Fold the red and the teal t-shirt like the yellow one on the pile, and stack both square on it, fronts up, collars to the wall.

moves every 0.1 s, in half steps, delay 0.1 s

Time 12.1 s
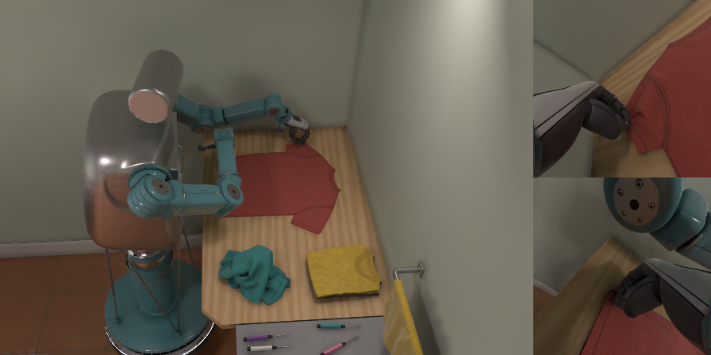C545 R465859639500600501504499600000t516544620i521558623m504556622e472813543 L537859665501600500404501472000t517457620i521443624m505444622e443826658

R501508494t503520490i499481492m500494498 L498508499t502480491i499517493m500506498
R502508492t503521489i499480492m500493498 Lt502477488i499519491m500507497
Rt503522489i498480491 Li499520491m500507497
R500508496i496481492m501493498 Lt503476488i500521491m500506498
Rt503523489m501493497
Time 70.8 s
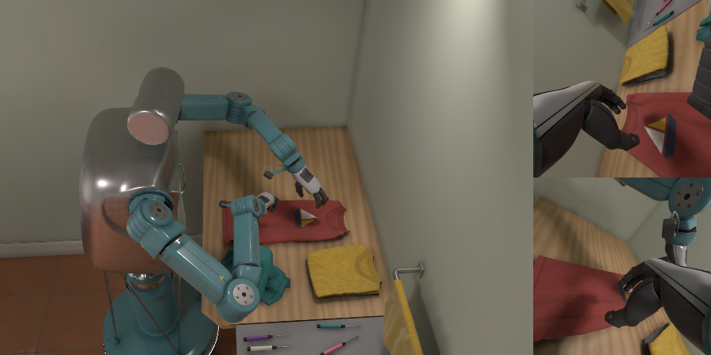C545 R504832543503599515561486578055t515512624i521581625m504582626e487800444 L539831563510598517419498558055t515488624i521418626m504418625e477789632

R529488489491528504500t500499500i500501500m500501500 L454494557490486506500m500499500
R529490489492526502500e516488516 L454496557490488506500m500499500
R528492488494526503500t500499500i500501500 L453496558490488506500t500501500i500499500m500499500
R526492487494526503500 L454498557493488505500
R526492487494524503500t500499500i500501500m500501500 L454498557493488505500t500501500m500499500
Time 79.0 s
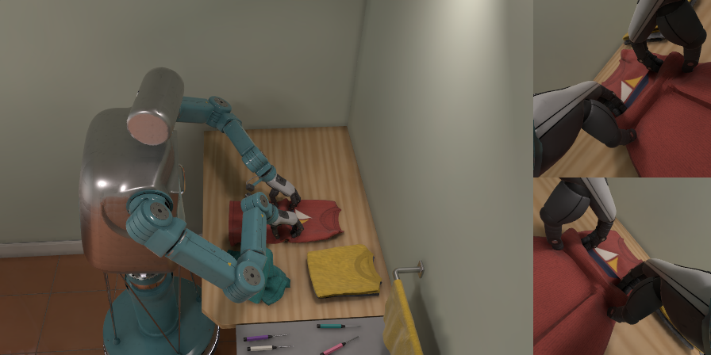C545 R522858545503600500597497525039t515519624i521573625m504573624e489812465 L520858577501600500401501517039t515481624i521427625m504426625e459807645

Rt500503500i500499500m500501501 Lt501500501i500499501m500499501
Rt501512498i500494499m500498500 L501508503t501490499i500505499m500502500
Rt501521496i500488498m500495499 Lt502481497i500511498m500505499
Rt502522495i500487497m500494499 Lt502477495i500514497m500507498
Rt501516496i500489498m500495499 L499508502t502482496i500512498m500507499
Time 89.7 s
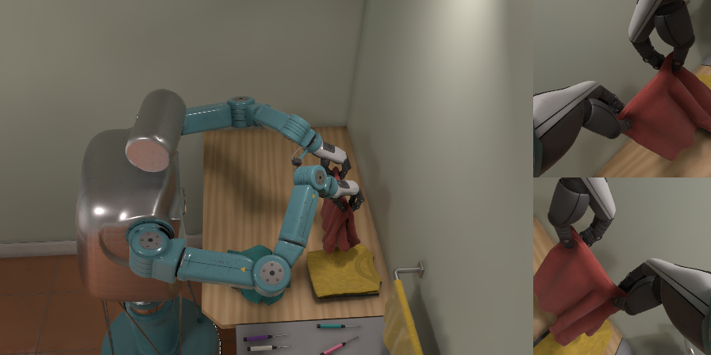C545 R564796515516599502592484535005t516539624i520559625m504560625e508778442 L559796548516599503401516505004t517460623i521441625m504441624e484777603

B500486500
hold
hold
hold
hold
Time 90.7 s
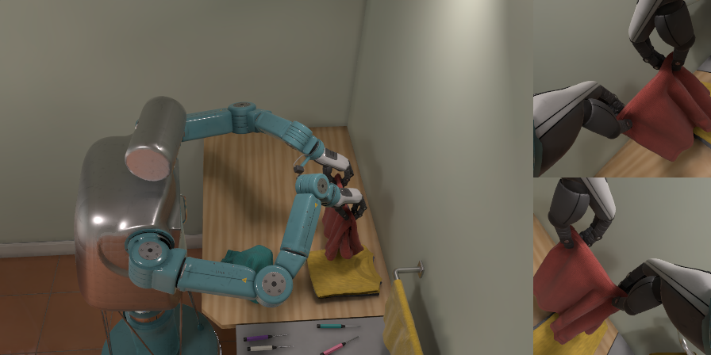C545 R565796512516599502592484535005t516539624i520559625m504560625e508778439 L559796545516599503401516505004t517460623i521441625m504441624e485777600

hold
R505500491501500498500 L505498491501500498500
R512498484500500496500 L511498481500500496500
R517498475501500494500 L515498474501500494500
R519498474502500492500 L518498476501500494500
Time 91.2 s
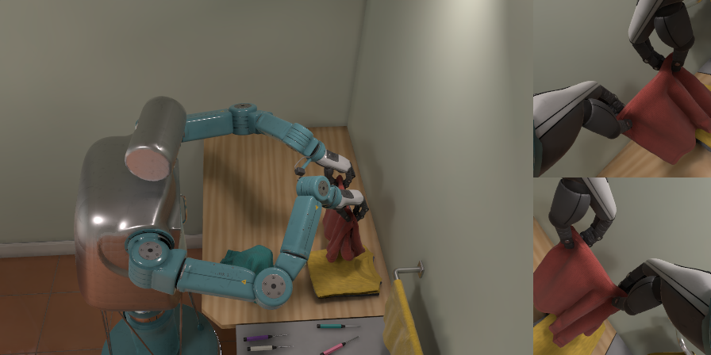C545 R567796509519598503592482535005t516539624i520559625m504560625e508779436 L561796542519598504402519505004t517460623i521441625m504441624e486777597

R519498474502500492500 L522498473501500491500
R522498473501500491500 L523498472501500491500
R525500473501500491500 L524500470501500491500
R528500472501500491500 L526500471501502489500
R529500473502500492500 L528500472501502489500
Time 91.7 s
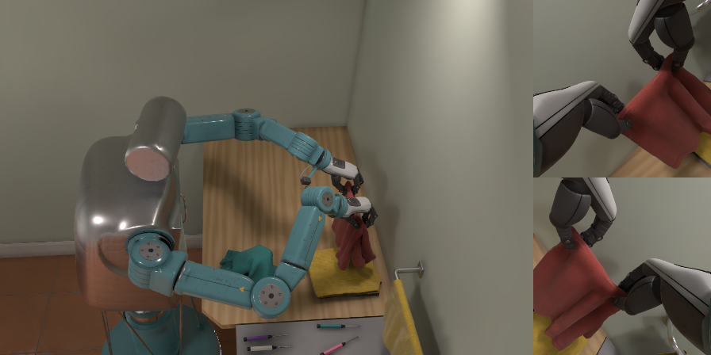C545 R573795502526596504590474535005t516540623i520559625m504560625e506780431 L568795535526596504404526505004t517460623i521441625m504441624e489777590

R531500474501498489500 L530500476501500491500
R532500477501498489500 L532500477501500491500
R532500477501500489500m500493497 L532500477501500489500
R531500478501500489500 L531500478502500488500
R532502481502500488500 L531502483502500488500
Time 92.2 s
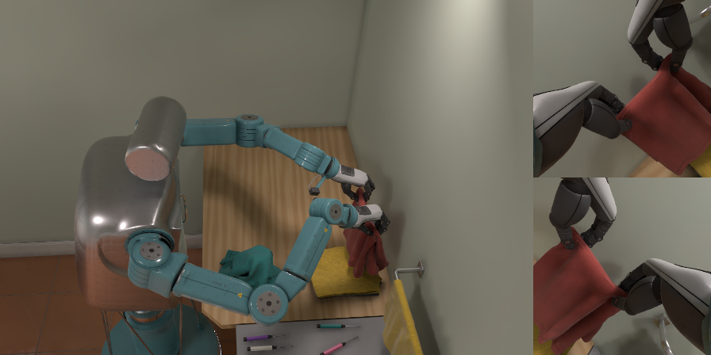C545 R582795496535594505587466535005t516540623i520559625m504560625e505782427 L576795529534594506406534506004t517460622i521441625m504441624e491777582

R531504486502500488500 L531504486501500489500
R530506487501500489500 L531506486501500489500
R530506487501500489500 L530506487501500489500
R529506489503500490500 L528508488501500489500
R526506492502500492500 L525506493501500489500
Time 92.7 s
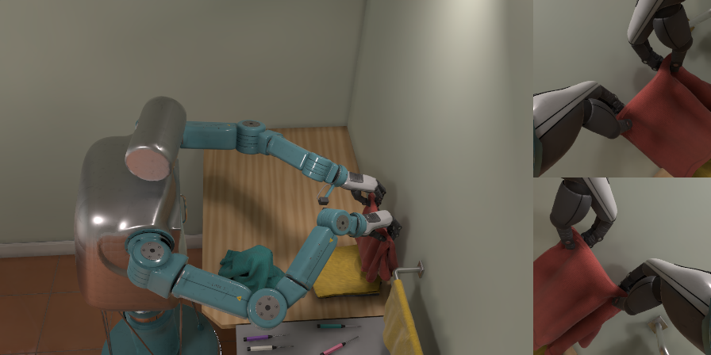C545 R590797493543590507584457534005t516540623i520559625m504560625e505784426 L585797525543590507410542507004t517460622i521441625m504441624e492778575

R521506496501500491500 L522506494501500491500
R513504498 L514502499
hold
L500498500
hold
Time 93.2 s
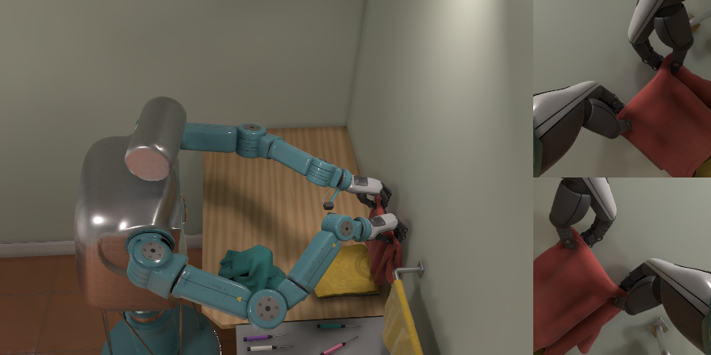C545 R593797492547588507582454534005t516540623i520559625m504560625e504785427 L588797524546588507411546507004t517460622i521441625m504441624e492778573

hold
hold
hold
hold
hold
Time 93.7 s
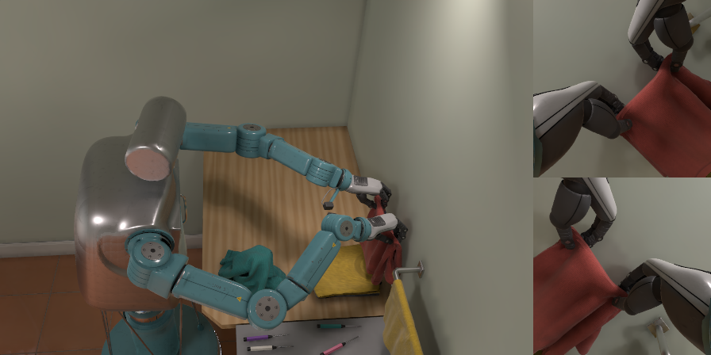C545 R593797492547588507582454534005t516540623i520559625m504560625e504785427 L588797524546588507411546507004t517460622i521441625m504441624e492778573

hold
hold
hold
hold
hold
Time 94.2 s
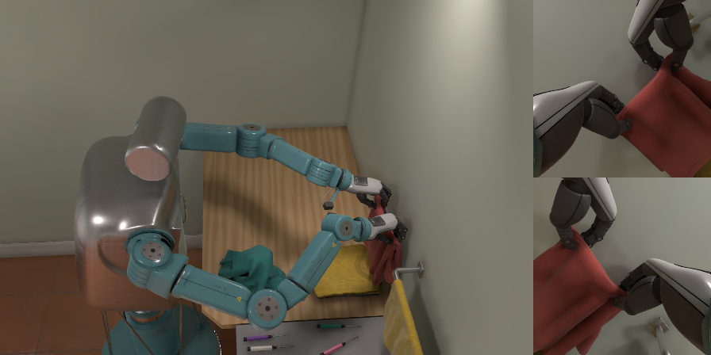C545 R593797492547588507582454534005t516540623i520559625m504560625e504785427 L588797524546588507411546507004t517460622i521441625m504441624e492778573

hold
hold
hold
hold
hold
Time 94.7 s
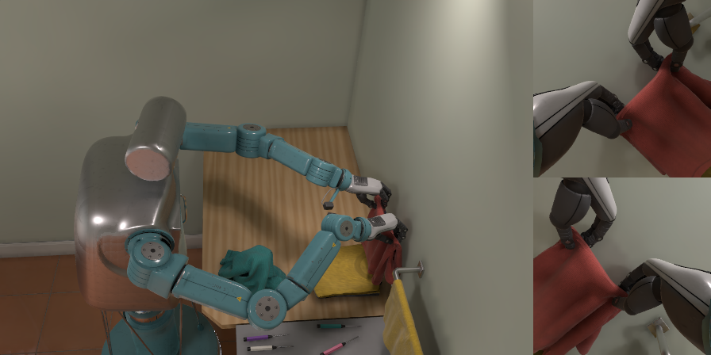C545 R593797492547588507582454534005t516540623i520559625m504560625e504785427 L588797524546588507411546507004t517460622i521441625m504441624e492778573

hold
hold
hold
hold
hold
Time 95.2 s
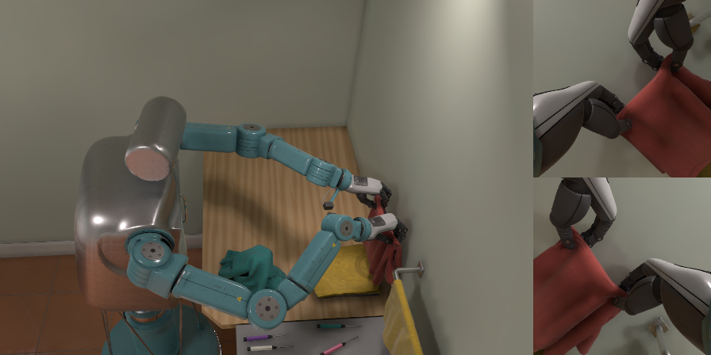C545 R593797492547588507582454534005t516540623i520559625m504560625e504785427 L588797524546588507411546507004t517460622i521441625m504441624e492778573

hold
hold
hold
hold
hold
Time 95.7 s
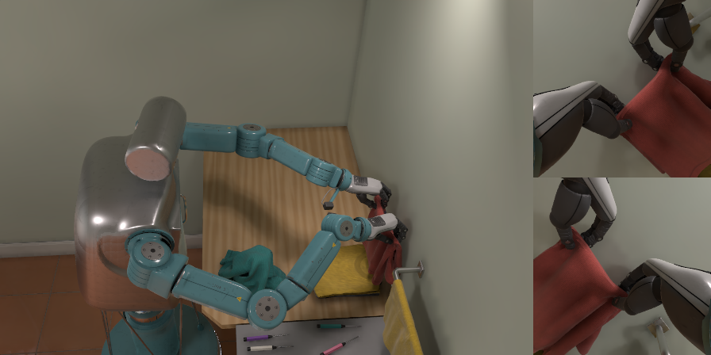C545 R593797492547588507582454534005t516540623i520559625m504560625e504785427 L588797524546588507411546507004t517460622i521441625m504441624e492778573

hold
hold
hold
hold
hold
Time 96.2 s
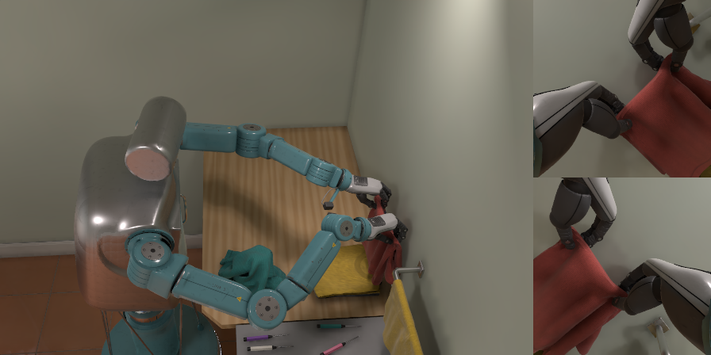C545 R593797492547588507582454534005t516540623i520559625m504560625e504785427 L588797524546588507411546507004t517460622i521441625m504441624e492778573

hold
R504502500 L504502500
R511506501 L511506501
R512510502502500501500 L512510502
R511510504 L512512502
R508512502 L510512503
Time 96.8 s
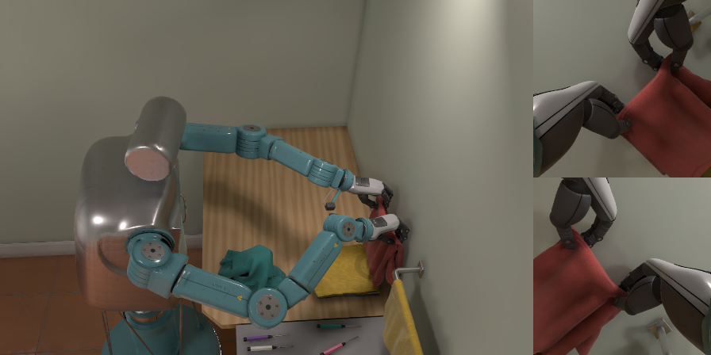C545 R595799493546588508582454534005t516540623i520559625m504560625e505786429 L590799525546588507411546507004t517460622i521441625m504441624e492778571

R506514501e502498501 L506514501
R504518500 L503516499e500502500
R503516499 L503518499e499502502
R500516500 L502516501
R500514500 L500514500
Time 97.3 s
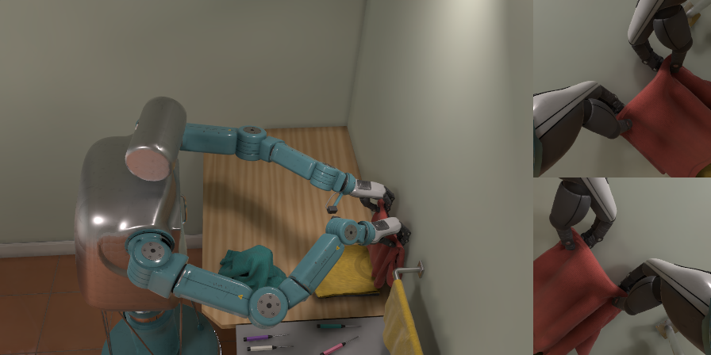C545 R596803493546588508582454534005t516540623i520559625m504560625e505787429 L591803525546588507411546507004t517460622i521441625m504441624e492779571

R500508500 L500508500
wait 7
R500500500
hold
R494502499 L494502499
R485502498 L485504498501500498500
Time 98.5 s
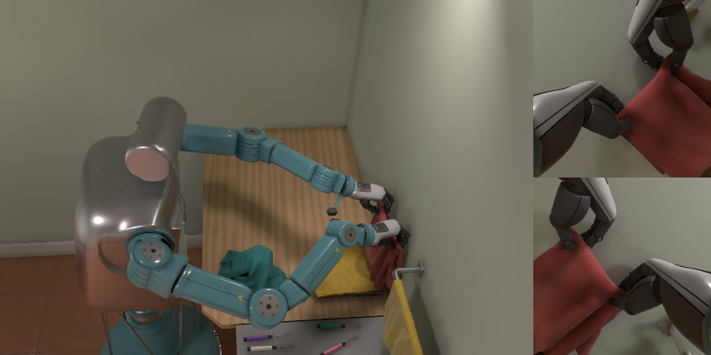C545 R596804493546588508582454534005t516540623i520559625m504560625e504787428 L591804525546588507411546507004t517460622i521441625m504441624e492780571

R481504496 L480504498
R479504497 L478504499
R476506498498500499500 L478506499
R476506498499500497500 L476508498501502498500
R475508495 L474508497
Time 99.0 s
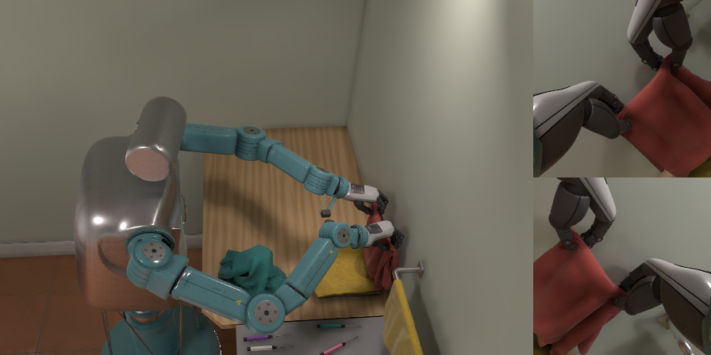C545 R591805492547588507582454534005t516540623i520559625m504560625e503790424 L586806524547588508412547507004t517460622i521441625m504441624e491783576

R474510497 L475508495
R475510495 L474510497
R474512497501500498500 L474512497
R472514496 L472514496501500498500
R471516495 L472516496
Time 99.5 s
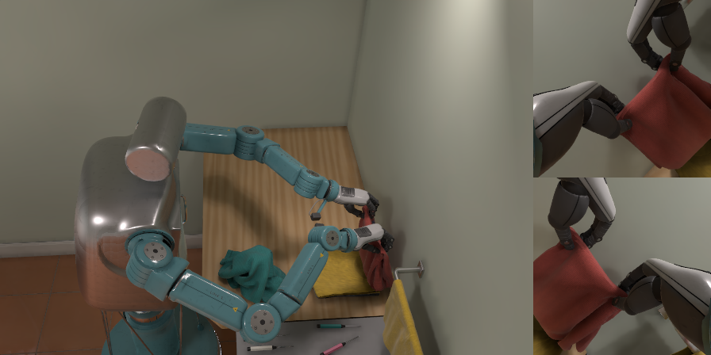C545 R584808491548587508581452534005t516540623i520559625m504560625e500793420 L579808523548587508412548508004t517460622i521441625m504441624e489787580

R471518495 L470518497e494512515
R472518496499500497500 L470518497499500497500e493512512
R471520497 L471520495e493514512
R470522497 L471522495
R471524495501500498500 L472524496
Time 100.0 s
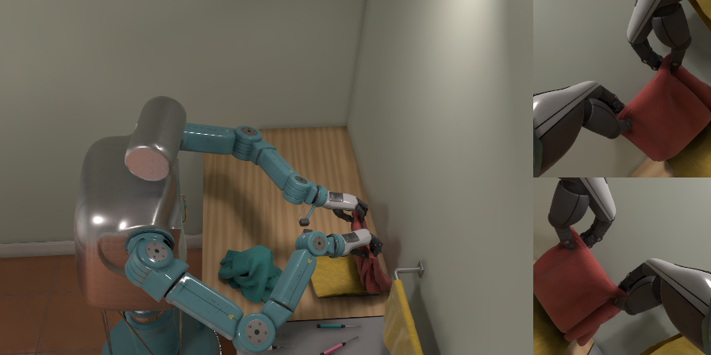C545 R576813490550587508580451534005t516540623i520559625m504560625e496797415 L571813522550586508413549508004t517460622i521441625m504441624e487791584

R472522496 L471522497501500498500
R470524497 L470524497
R470524497 L471524495501500498500
R472524496499500497500e486510485 L472526496
R474526497 L474526497501500498500
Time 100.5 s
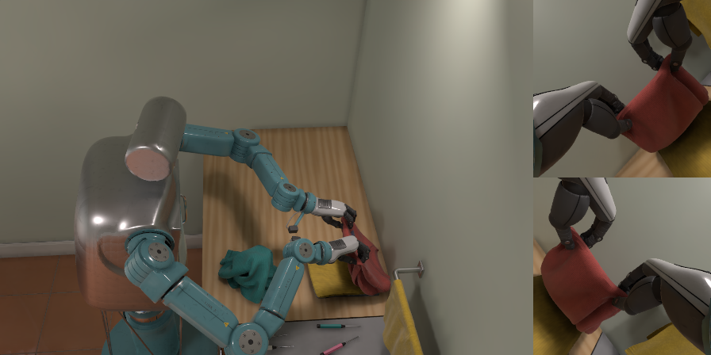C545 R569819489551586508580450534004t516540623i520559625m504560625e491801412 L564819521551586508414550508004t517460622i521441625m504441624e485796586

R474528497501500498500 L474526497
R474528497501500498500 L474526497499498497500
R475526495 L474526497
R475526495 L474530497501500498500
R477528496501500498500 L477528496e491512504
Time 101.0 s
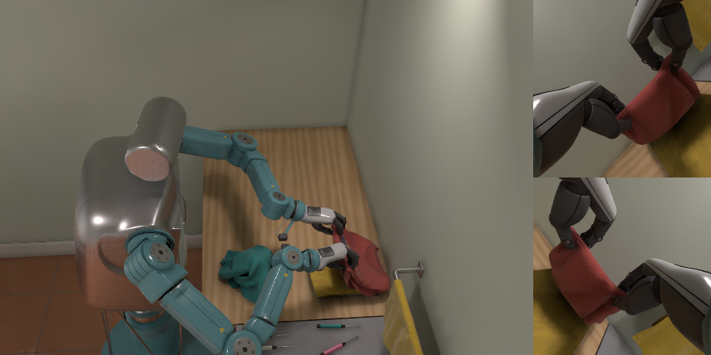C545 R562826488552585508579448534004t516540623i520559625m504560625e487806409 L557826520553585508415552507004t517460622i521441625m504441624e482802587

R478530499 L477528496501500498500e492512502
R479528497499500497500 L479526497e492514502
R479526497 L480528498501500498500e490518501
R480526498 L483526497e490516501
R483526497501500498500 L481526496e490514501
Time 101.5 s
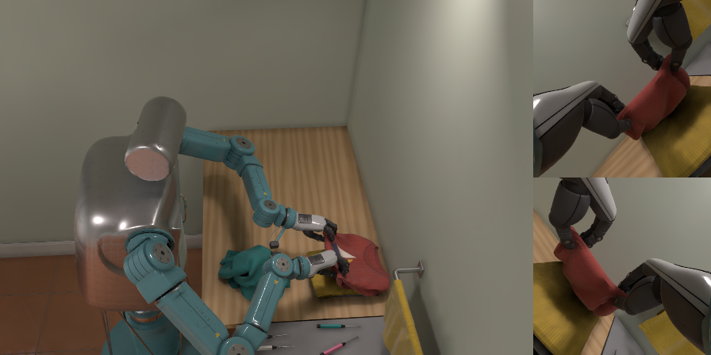C545 R557833487554584508578447534004t516540623i520559625m504560625e483809407 L552833520554584509416553508004t517460622i521441625m504441624e480805587

R483526497 L481526496e492514502
R483524497 L483524497499500497500
R485522498 L485522498
R485522498 L487522499
R488522498 L487522499
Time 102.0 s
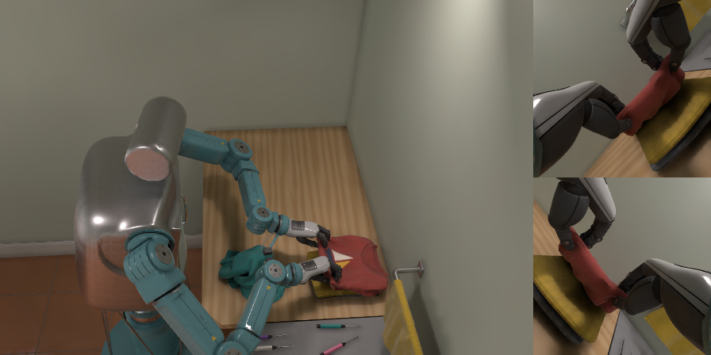C545 R552839487554584509578446533004t516540623i520559625m504560625e479813406 L547840519555583509416554508004t517460622i521441625m504441624e478809587

R489522499501500498500 L489522499
R489520499 L489520499
R489518499 L489518499501500498500
R494512499 L492512498
hold
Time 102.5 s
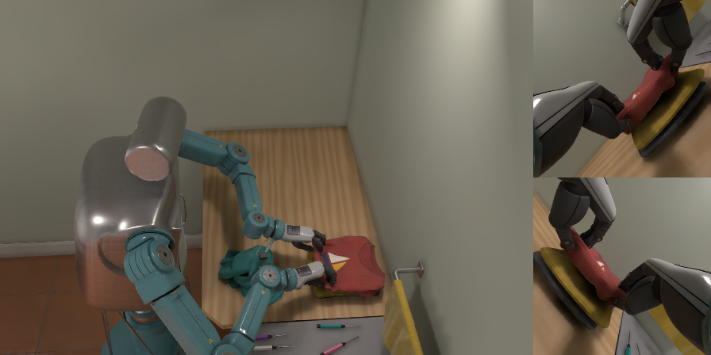C545 R549844486555583509577446533004t516540623i520559625m504560625e476815406 L544845519555583509417555508004t517460622i521441625m504441624e476812587

L500502500
hold
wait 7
R497504501499500497500 L498502499
R494506499 L496504500
R492510498 L494508499498500499500
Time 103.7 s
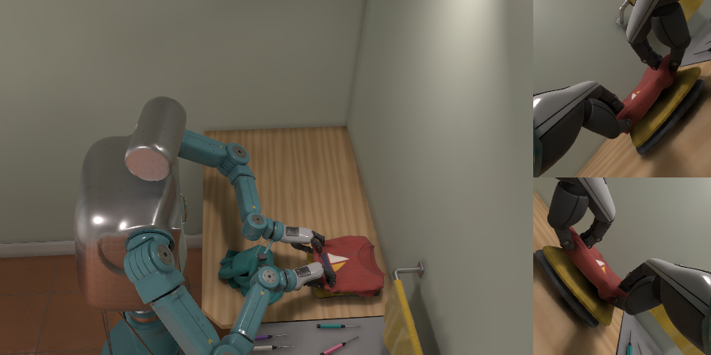C545 R549845486556583509577445533004t516540623i520559625m504560625e475816406 L544845518555583509417555508004t517460622i521441625m504441624e476813587

R492508498499500497500 L494508499499500497500
R494508499 L494508499
R494508499 L494506499
L496504500
hold
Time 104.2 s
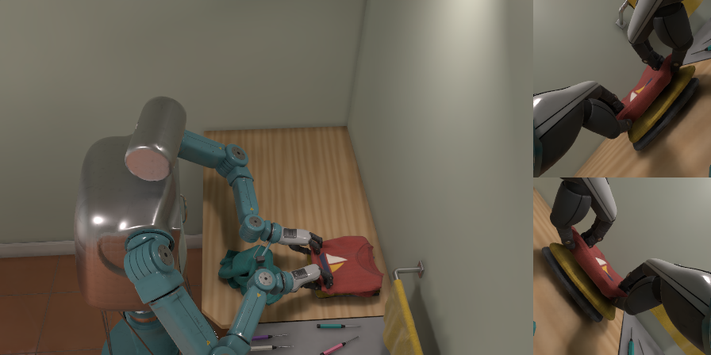C545 R547847486557582508576444533004t516540623i520559625m504559625e474817405 L543847518556582509417556508004t517460622i521440625m504441624e475814587

hold
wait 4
R498502499501500498500 L498502499t501486495i499513496
R497502501t501511496i500490497m500496499 L497502498498500499500t500492497i500509497m501503499
R496500500502500501500t500497500i500500499m500502500 L494500499t499504500i500500499m501497500
R496498500t499494501i501501500 L496498500t499508501i500498500m500497501
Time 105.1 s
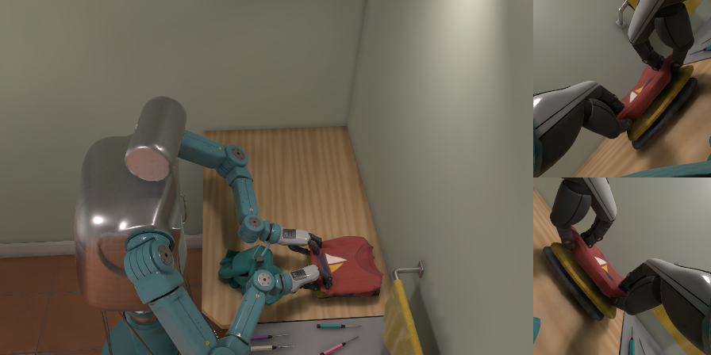C545 R547847486557581509575443533005t516540624i521560626m504559625e473817405 L542847518557582508418556508005t517461623i521440625m504441624e474814587

R496498500t499487501i500507500m500508500 L496498500t498514501i500491500m500491501e504494500
R496498500t499492501i501503500m500503501e503492495 L496496500t498510502i500494501m500495501
R492498498t500487500i500508499m500506500 L492496498t499515501i500491500m500493500
R490496497t500491500i500502500m500501500 L491496499t500506501i500498500m500498500
R489494499499498502500t500487500i500506500m500506500 L489494499501500503500t500504500i500496500m500496500
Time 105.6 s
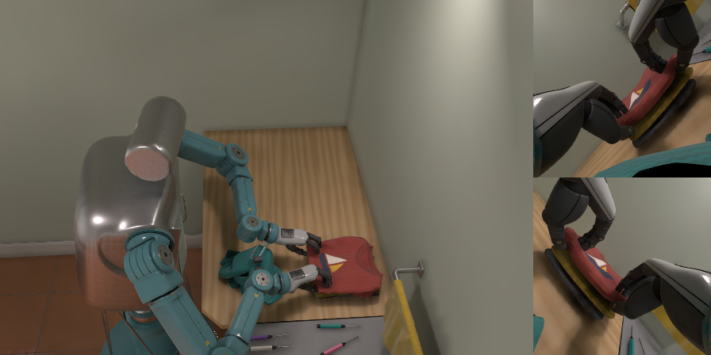C545 R545847486557582509576444533024t515527624i521566625m504566625e473816404 L540846518557582508418556508030t515476625i521431625m504432625e474814587

R488490500t500498500i500502500m500503500 L489492499t501500500
R488488498499500502500t500498500i500505500m500506500 L488488498t500501500i500497500m500496500
R488488498i500503500m500503500 L486488497499500502500
R487486499500500504500t500498500i500504500m500504500 L487486499500498504500t500503500i500497500m500497500
R487484499500500504500 L487484499500500504500t500502500
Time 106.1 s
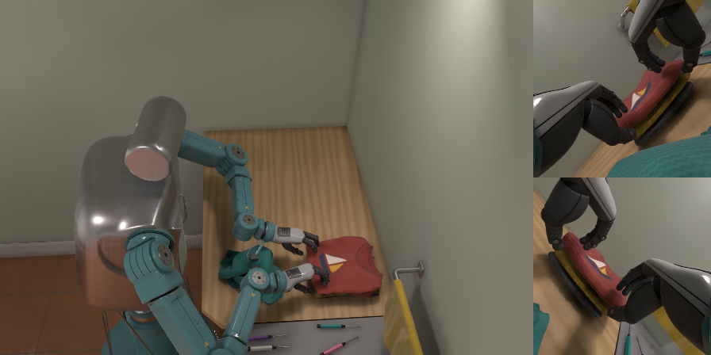C545 R542844485555583509577445533036t515521624i521572625m504572625e473814402 L537844517555583508417555508036t515478625i521428625m504428625e474813587

R490478497499500509500t500497500i500504500m500504500 L489478499498500508500t500504500i500496500m500497500
R490474497498500515500i500502500m500502500 L488474500498500515500t500502500i500498500m500498500
R490470494496500519500t500496500i500504500m500504500 L487468502496500519500t500504500i500496500m500496500
R491466492496500519500t500497500i500502500m500502500 L488466505498500520500t500502500i500499500m500498500
R492466491496500519500t500496500i500504500m500504500 L490466506498500520500t500504500i500496500m500496500e515476506
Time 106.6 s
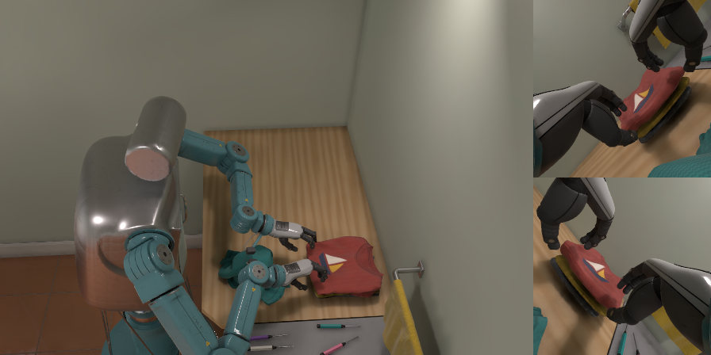C545 R539838484545589508582455534044t515517624i521576625m504577625e477809401 L533838517545589507411545506044t515483625i521423625m504423625e476811588

R490468490497500517500i500502500m500502500 L489468507498502520500t500502500i500498500m500498500
R489468487498496515500t500497500i500503500m500503500 L489472515499506518500t500503500i500497500m500497500
R489470487499494513500 L487474518499510518500
R488472484499494511500t500498500i500502500 L488474525499510518500t501503500i500498500m500498500
R490472481499494509500t501498500i500502500m500502500 L487476531499510518500i500498500
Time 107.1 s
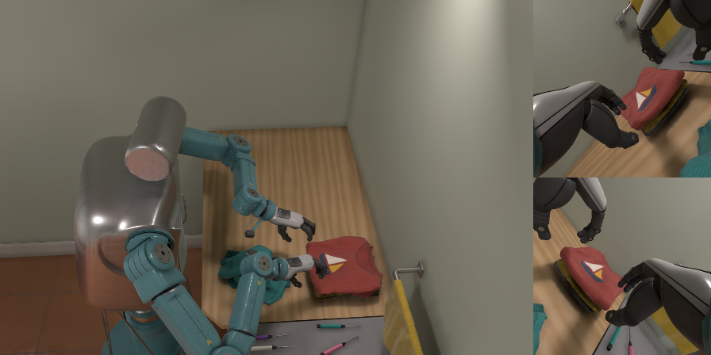C545 R536830481533594507587467537052t515514624i521580625m504580625e479802397 L530830521530595504405529511051t515486625i521420625m504420625e478805594

R490474478499494509500 L486478536499510518500m500498500
R490474478499496509500t500498500i500502500 L486480540500510516500t500502500i500498500m500498500
R490476478499496509500 L486482545500510516500
R491476476499496509500t500498500m501502500 L487482548500510516500t500502500i500498500e485474551
R492480474499494509500 L487484548498510515500m500499500
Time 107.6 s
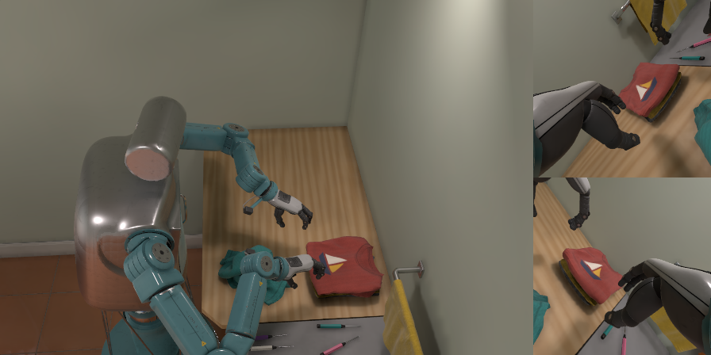C545 R532823475525597508587474541056t515511624i521582625m504582625e477794391 L525825531515599501403515519056t515489625i521418625m504418625e475800605

R492480474499494509500i500501500 L487486548499508513500m500499500
R493482475500496507500t500499500m500501500 L488490549499508513500t500501500
R492484477500496507500t500499500i500502500 L489490547500508512500t500501500i500499500m500499500
R493486480499496506500 L490490545500506512500m500499500
R493488480499498506500 L491492541501506510500
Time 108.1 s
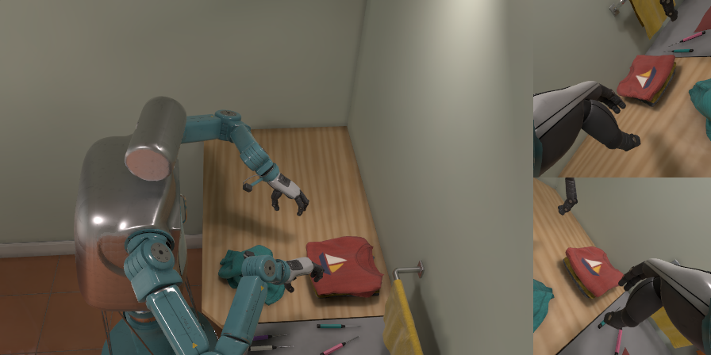C545 R530818469518598509587480545059t515510624i521584625m504584625e473788386 L522822543504600500404504527059t515490625i521416625m504416625e469795616

L495496525
R499498495
L500500500499500502500
R500500500
hold
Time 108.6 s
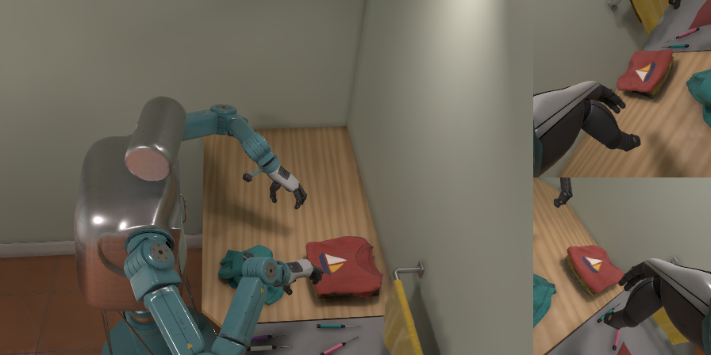C545 R529817467516598508587482546060t515510624i521584625m504584625e472786385 L520821548500600500404500529059t515490625i521416625m504416625e467794618

hold
R497502505499496502500 L490502497500506500500
R495504509498494503500i500499500 L481504496500512500500t500499500i500501500
R491506511498494503500 L475506495500518500500m500501500
R490508513498494503500 L474506492500520500500m501500500
